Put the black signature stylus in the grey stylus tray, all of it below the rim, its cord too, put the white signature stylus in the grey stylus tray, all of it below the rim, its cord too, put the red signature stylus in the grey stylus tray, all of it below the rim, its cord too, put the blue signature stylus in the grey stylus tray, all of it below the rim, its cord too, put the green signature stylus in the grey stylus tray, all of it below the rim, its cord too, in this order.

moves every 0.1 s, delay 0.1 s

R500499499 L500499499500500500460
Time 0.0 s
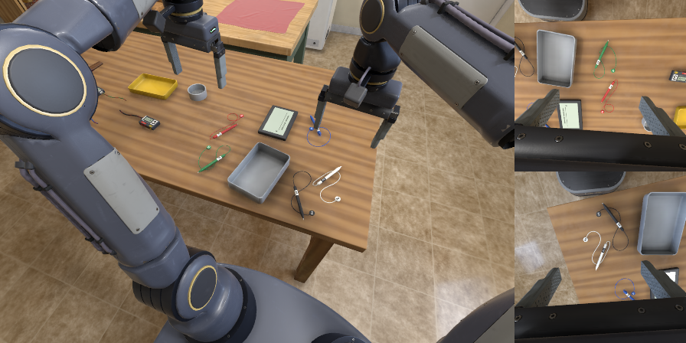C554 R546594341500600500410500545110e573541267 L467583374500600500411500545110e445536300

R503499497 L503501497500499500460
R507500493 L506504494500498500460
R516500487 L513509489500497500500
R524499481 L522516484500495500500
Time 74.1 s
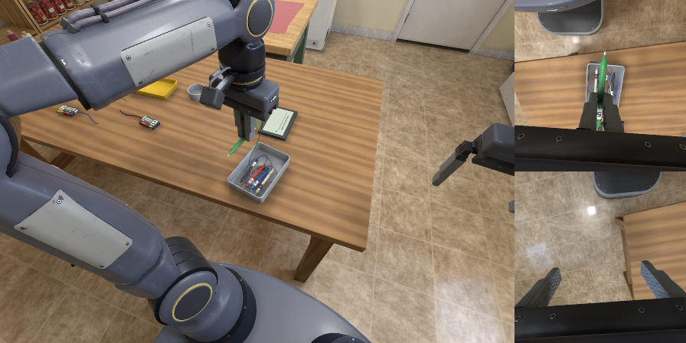C554 R591594301500600500411500545110e580534224 L489595331500600501415499553007e429536277

L488541487
L492545503
L495546514
L497542521
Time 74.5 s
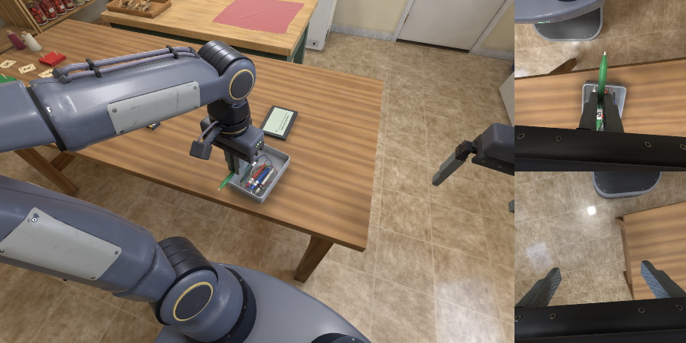C554 R591594302500600500411500545110e580534224 L484614328500600500415500553007e430536278

L502536528
L509533533
L518529533
L526527532
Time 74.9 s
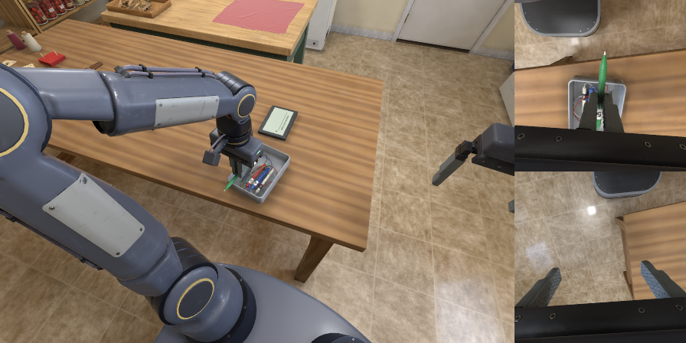C554 R591594301500600500411500545110e580534224 L487631340500600500415500553007e442534292

L528524527
L527523522
L524521517
L519520511
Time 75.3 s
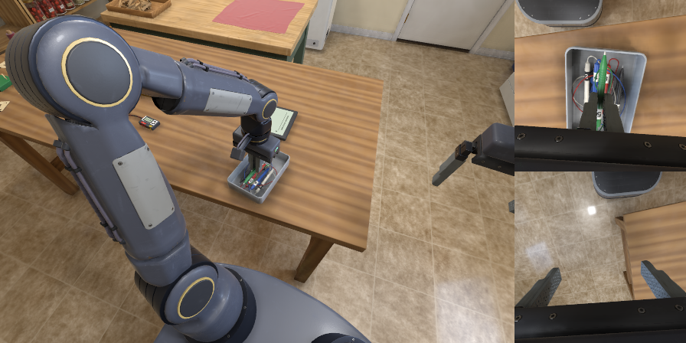C554 R591594301500600500411500545110e580534224 L498642351499600500415500553007e455537307

L512519504
L505516500
L500512498
L499508499
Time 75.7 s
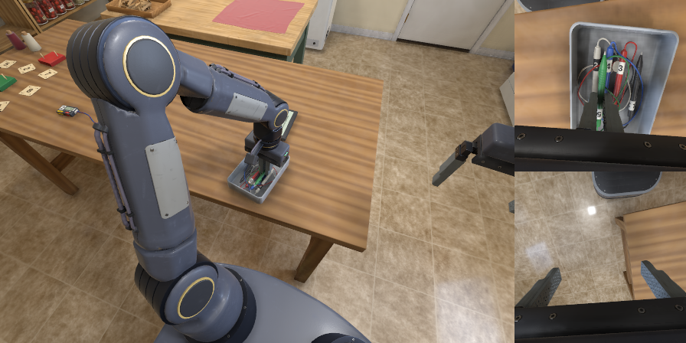C554 R591594301500600500411500545110e580534224 L503650353500600500415500553007e460540312

L499503499
hold
hold
hold
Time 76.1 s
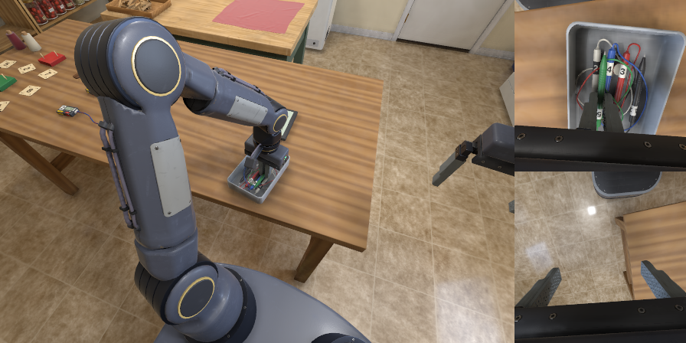C554 R591594301500600500411500545110e580534224 L502652353500600500415500553007e460540312

hold
hold
hold
L500500499500500500510
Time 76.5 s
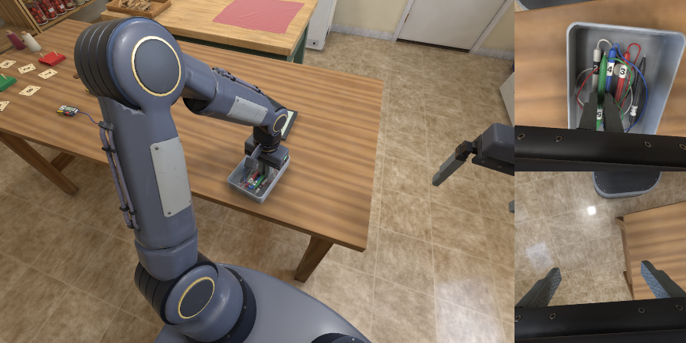C554 R591594301500600500411500545110e580534224 L502652353500600500415500553007e460540312

hold
hold
hold
hold
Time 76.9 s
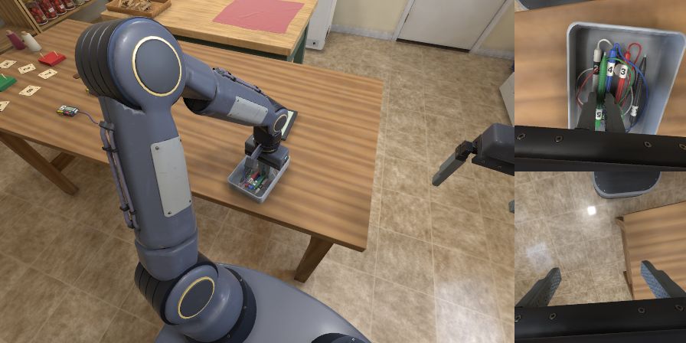C554 R591594301500600500411500545110e580534224 L502652353500600500415500553017e460540313

hold
hold
hold
hold
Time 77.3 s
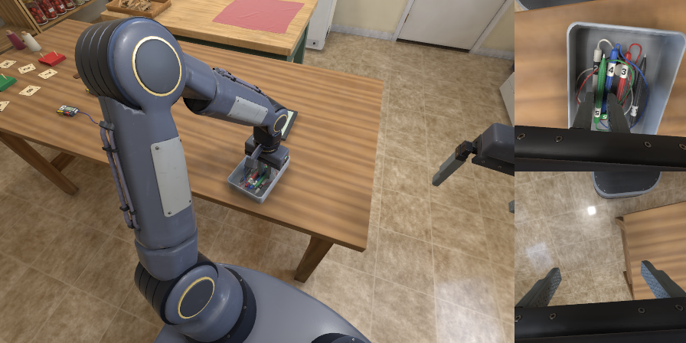C554 R591594301500600500411500545110e580534224 L502652353500600500415500553017e460540313

hold
hold
L500491499
L499481500
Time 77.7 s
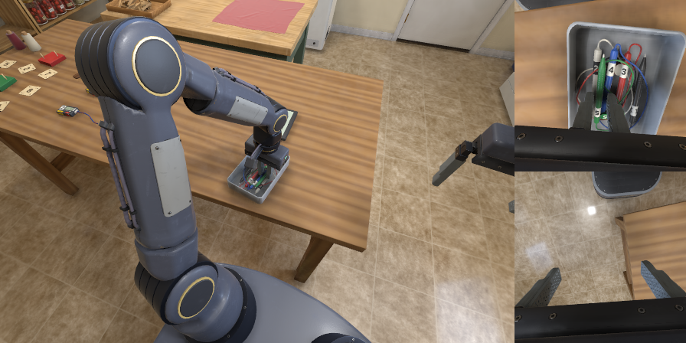C554 R591594301500600500411500545110e580534224 L503650353500600500415500553017e460540312

L496467500
L492456501
L481453502
L468455504
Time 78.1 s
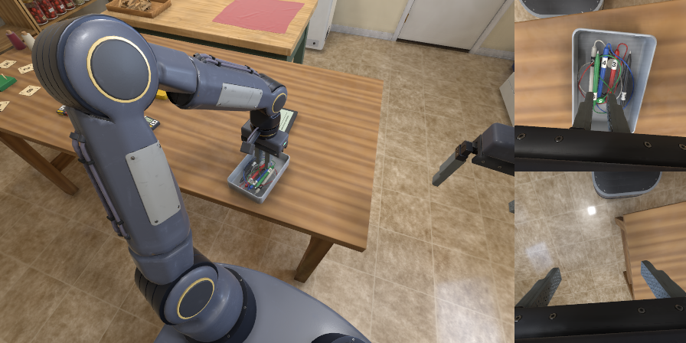C554 R591594301500600500411500545110e580534224 L498633354500600501415500553017e451536303

L454466506
L444473508
L447481507
L455485506
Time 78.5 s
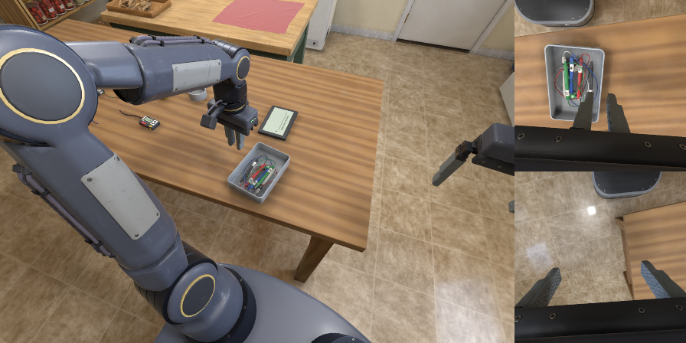C554 R591594301500600500411500545110e580534224 L477620357500600500415500553017e441535292

L468490504
L481494502
L491497501
hold
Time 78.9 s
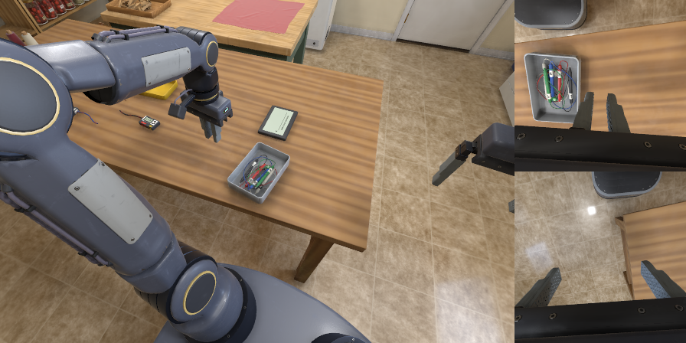C554 R591594301500600500411500545110e580534224 L467618358500600500415500553017e438534289

hold
L500499499
hold
hold
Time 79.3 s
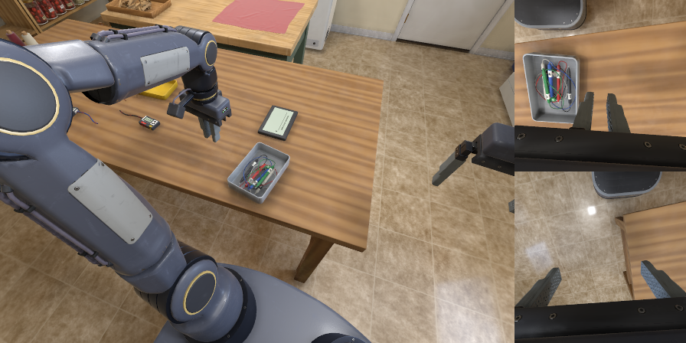C554 R591594301500600500411500545110e580534224 L467617358500600500415500553017e438534289

hold
hold
hold
hold
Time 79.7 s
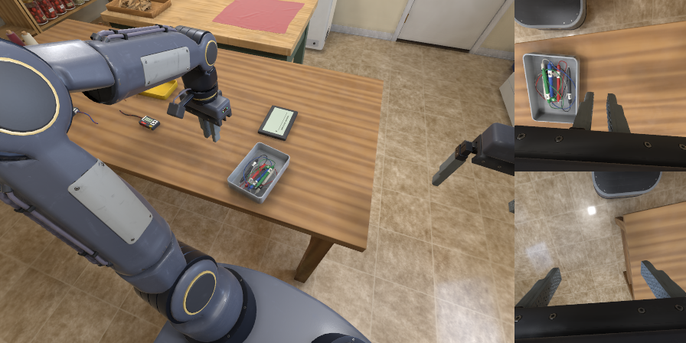C554 R591594301500600500411500545110e580534224 L467617358500600500415500553017e438534289

hold
hold
hold
hold
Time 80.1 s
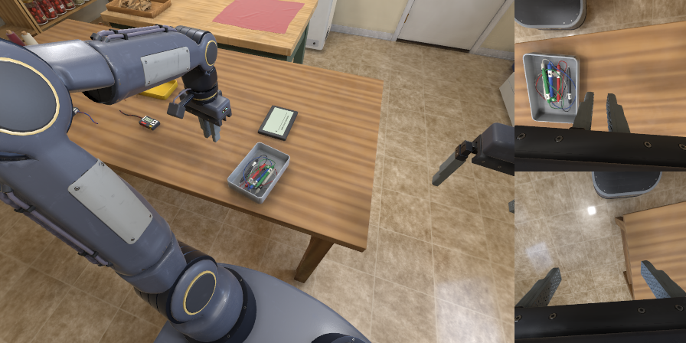C554 R591594301500600500411500545110e580534224 L467617358500600500415500553017e438534289

done
